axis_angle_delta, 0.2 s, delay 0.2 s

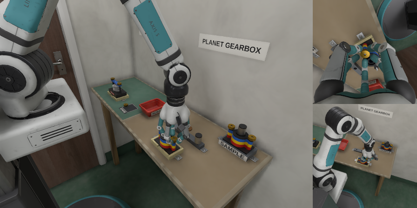R 430 -183 85, 0 0 -100, -10 100 0, 31, tips 0 -24 146, 22 -7 146, 14 19 146, -14 19 146, -22 -7 147. Base. Camera 106 -549 511, 49 72 -50, 82 -57 -2

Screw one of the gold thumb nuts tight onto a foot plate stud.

position: 0.0 0.0 -0.3; rotation: 0.00 0.01 1.00 5.1; gripper: 3.2; thumb: 0.0 0.0 0.0; index: 0.0 0.0 0.0; middle: 0.0 0.0 0.0; ring: 0.0 0.0 0.0; little: 0.0 0.0 0.0
base: 0.0 0.0 0.0
